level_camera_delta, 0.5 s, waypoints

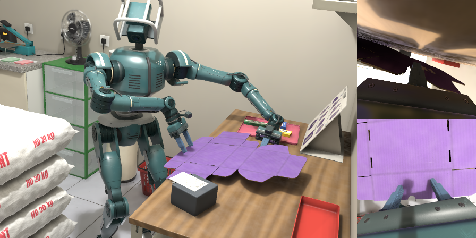R 96 700 1565, 50 84 -20, -36 0 -93, 70. L 426 681 1564, -44 32 -84, 89 2 -45, 0. Base. Camera 1569, 3 34 94, 100 -8 0

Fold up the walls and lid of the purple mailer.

R541489457495473482500 L500499500500500500500 B500500500
